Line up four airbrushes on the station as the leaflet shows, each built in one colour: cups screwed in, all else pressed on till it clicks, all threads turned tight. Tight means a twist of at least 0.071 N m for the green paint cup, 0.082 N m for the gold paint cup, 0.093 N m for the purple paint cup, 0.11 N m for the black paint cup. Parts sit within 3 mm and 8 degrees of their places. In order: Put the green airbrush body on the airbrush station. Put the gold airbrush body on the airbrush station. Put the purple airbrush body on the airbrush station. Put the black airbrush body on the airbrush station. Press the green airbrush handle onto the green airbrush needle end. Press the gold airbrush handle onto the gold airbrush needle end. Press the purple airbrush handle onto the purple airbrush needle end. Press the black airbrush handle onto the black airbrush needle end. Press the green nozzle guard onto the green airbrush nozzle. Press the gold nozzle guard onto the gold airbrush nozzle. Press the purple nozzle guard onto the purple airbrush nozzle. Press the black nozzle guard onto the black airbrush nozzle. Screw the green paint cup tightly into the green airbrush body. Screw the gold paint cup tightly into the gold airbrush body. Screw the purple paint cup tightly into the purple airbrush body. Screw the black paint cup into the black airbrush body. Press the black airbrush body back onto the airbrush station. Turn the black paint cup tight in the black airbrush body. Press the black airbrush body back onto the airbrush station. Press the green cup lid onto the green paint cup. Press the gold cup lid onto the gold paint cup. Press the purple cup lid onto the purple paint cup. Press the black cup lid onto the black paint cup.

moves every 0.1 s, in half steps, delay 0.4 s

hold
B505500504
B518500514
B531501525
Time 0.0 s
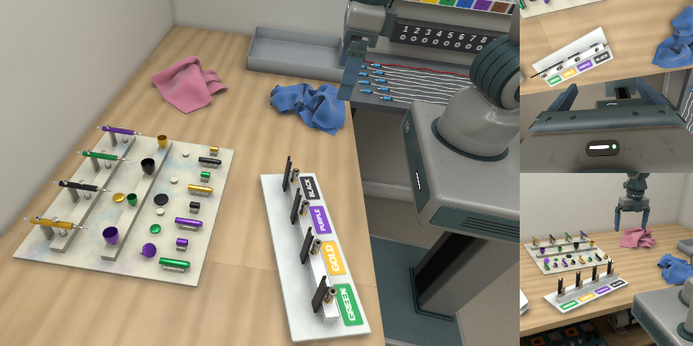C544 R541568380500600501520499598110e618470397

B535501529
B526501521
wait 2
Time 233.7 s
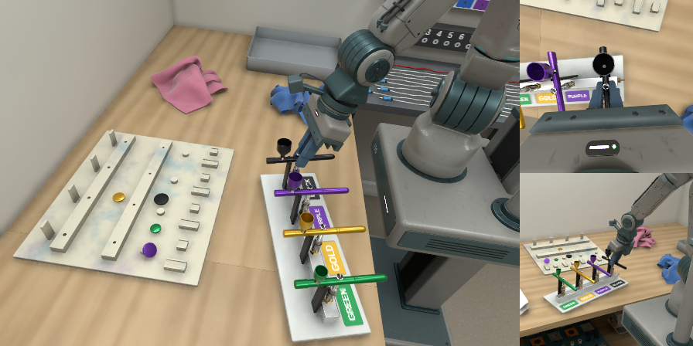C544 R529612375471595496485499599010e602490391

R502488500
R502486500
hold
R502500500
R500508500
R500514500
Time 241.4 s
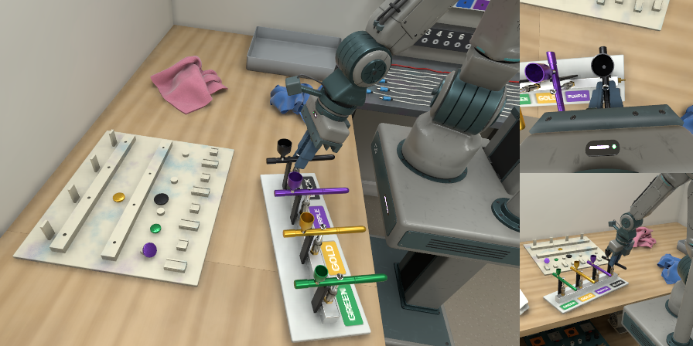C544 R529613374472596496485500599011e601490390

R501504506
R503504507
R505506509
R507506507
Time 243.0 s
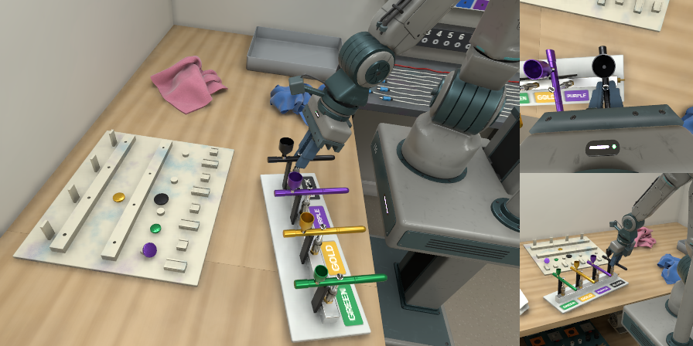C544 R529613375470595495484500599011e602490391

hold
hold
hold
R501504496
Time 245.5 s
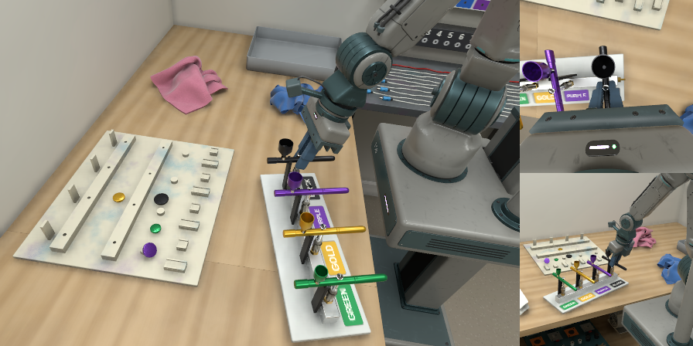C544 R529613375473596497484499599011e600490389

hold
hold
R504514499500502500500
R504516499
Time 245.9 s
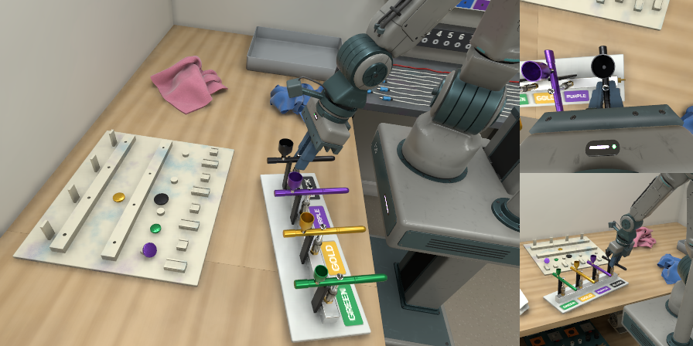C544 R529614375472596497485499599011e600490389

R498500500500500498500
hold
hold
hold
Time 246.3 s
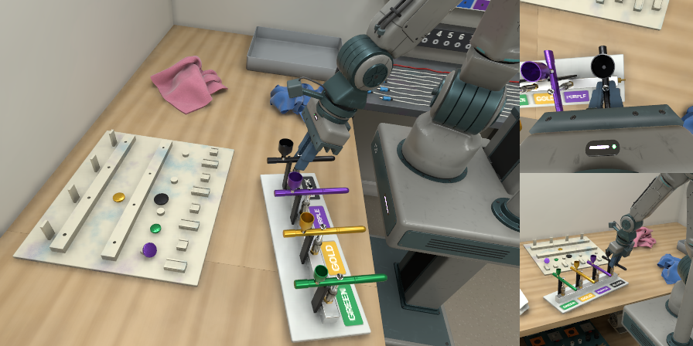C544 R529614375471596497485499599011e600490389

hold
R498496500
hold
hold
R500500500
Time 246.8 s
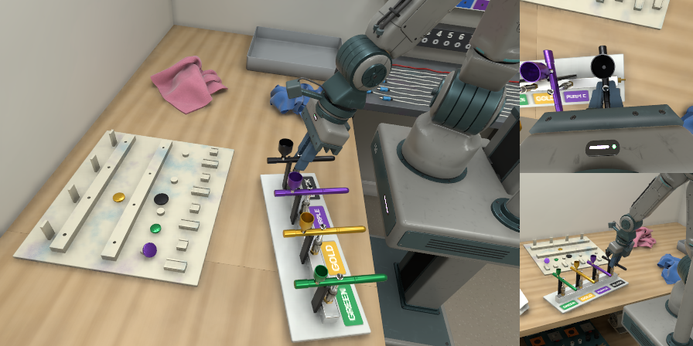C544 R529614375472596497485499599010e600490389

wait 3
R500500500500500500513
hold
hold
R500490500
R500478500
R500456500500496500500
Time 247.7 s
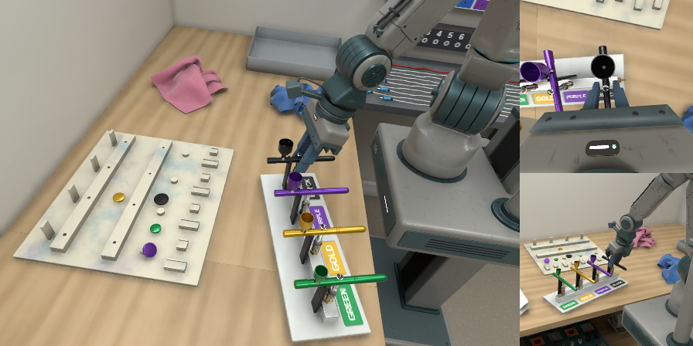C544 R529614375472596497485499599023e600490389

R498440500502492500516
R496430499506480499500
R496434499509464495500
R492452499513444494500
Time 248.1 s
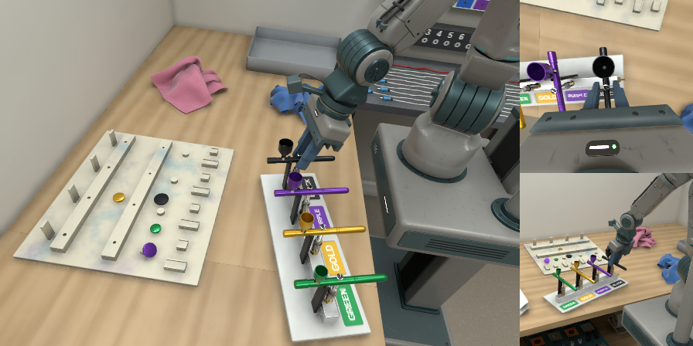C544 R529611375472596497485499599023e602490391

R490472498517426493500
R488490496521416493500
R488498496521410493500
R488502498519408493500
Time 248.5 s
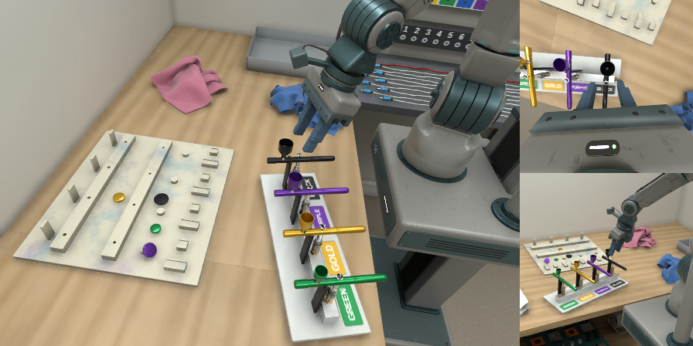C544 R528597374474597496466495594039e608489404

R488500500519406493500
R488500500517406493500
R488500498513406492500
R488502498511404492500e479508454
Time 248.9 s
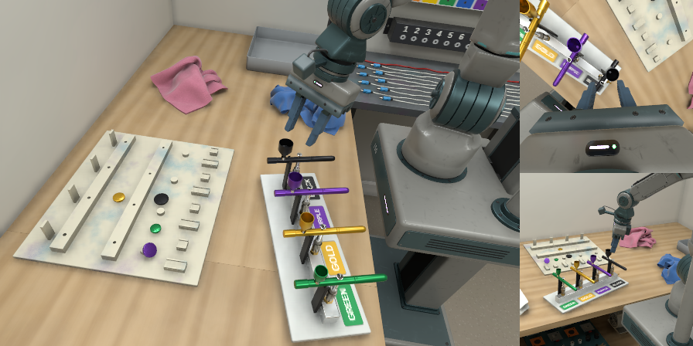C544 R526595374482598496418487556039e606489400

R488502498510404491500
R490502496508408491500
R490504500508414491500
R492506501507428493500
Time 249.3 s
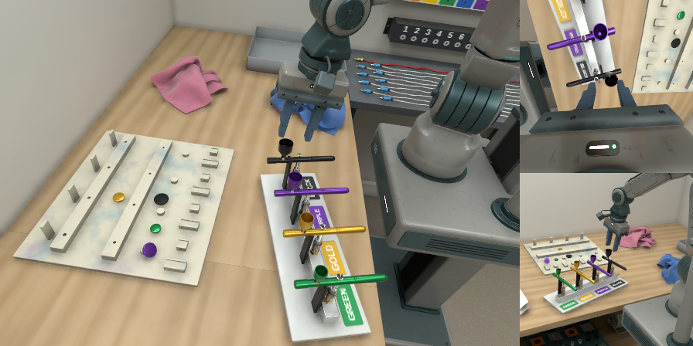C544 R524595374489599497401489500039e602490392

R494506499505448495500
R498504500503472496500
R498502502500490498500
hold
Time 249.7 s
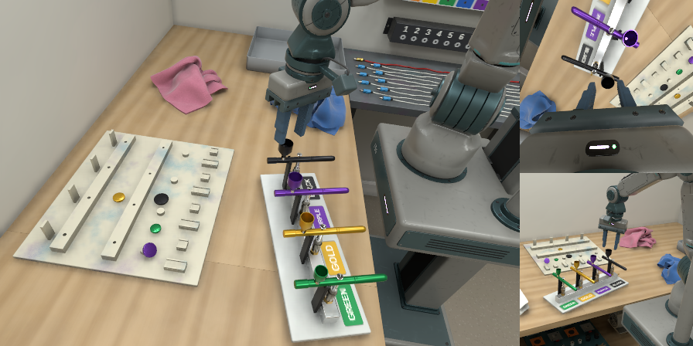C544 R521596373498600499425498434039e597491385

hold
hold
R500504500
R500508500
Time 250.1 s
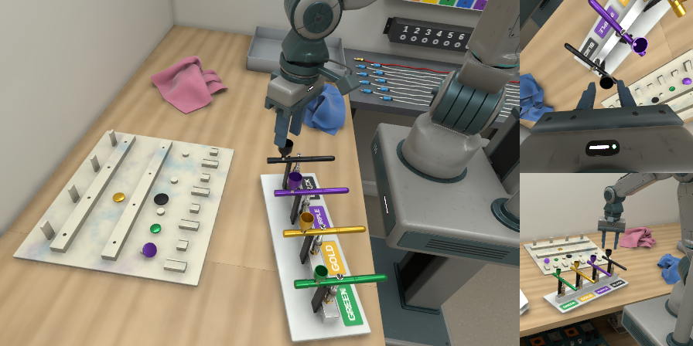C544 R521597374501600501438501421039e595492382

R500516500
R500520500500500502500
R500520500
R502516502
R502514502
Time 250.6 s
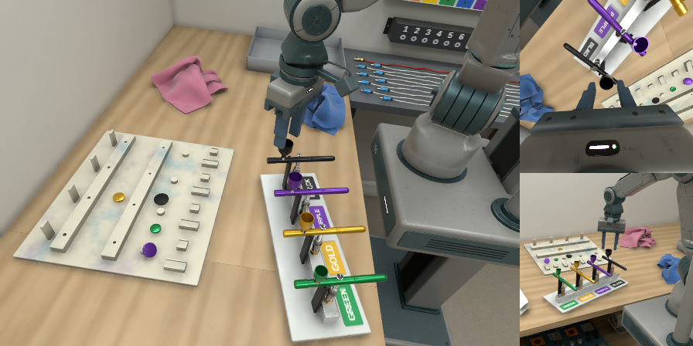C544 R520598373501600501438501421039e594492382

R500510500500500500476
hold
hold
hold
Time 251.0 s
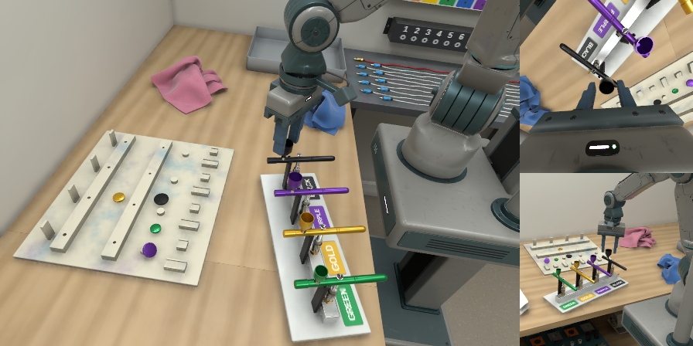C544 R521602374500600500438500421039e593493380

R500500502500502500500
R500500502500532500500
R500500502500568500500
R500500500500590500500
R500500500500596500500
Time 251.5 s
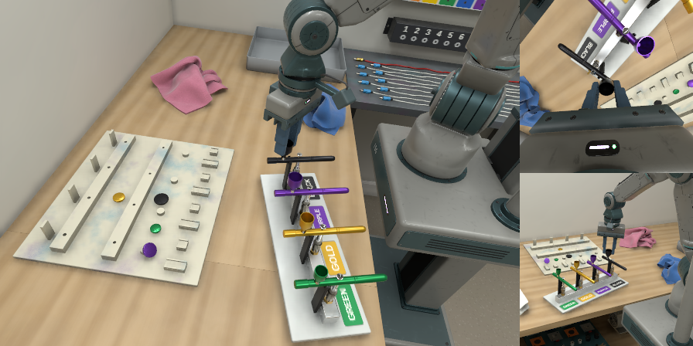C544 R520603373500600500438500421027e592493380

R500500500498598500500
R500500500498598502500
R500500500500596502500
R500500502500596500500
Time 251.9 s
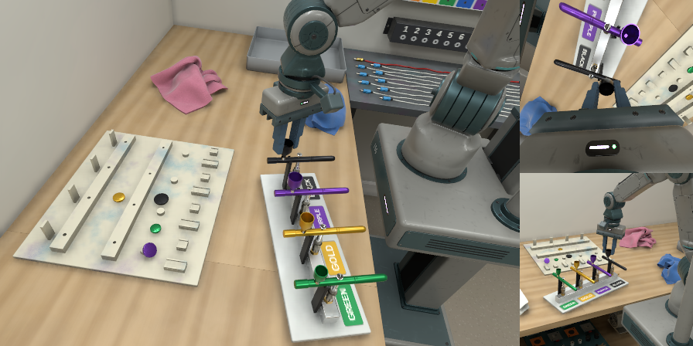C544 R521603373500600501413501451027e592494378

R500500502500598500500
R500500502500598500500
R500500502500596500500
R500500502500596502500
